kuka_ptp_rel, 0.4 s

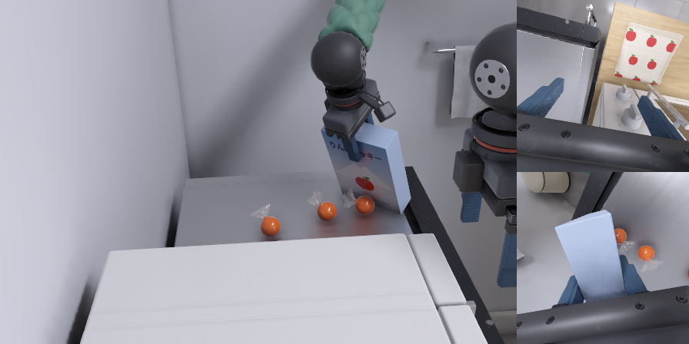R joints 83 32 -102 99 89 -98 110, 707 -123 162, -27 -31 -91, 60 69 -41, 44. L joints 52 60 -55 122 75 -100 55, 645 313 257, 0 0 -100, 0 100 0, 110. Torso joints 884. Camera 902 859 678, 0 -87 -50, -100 3 -5

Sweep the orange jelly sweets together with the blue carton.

R: PTP_REL {A1 -0.46, A2 -4.16, A3 1.23, A4 -5.52, A5 0.14, A6 -0.01, A7 -1.47}
R: GRIP(42.5)
L: PTP_REL {A1 0.04, A2 -0.07, A3 -0.02, A4 0.02, A5 -0.02, A6 -0.07, A7 0.08}
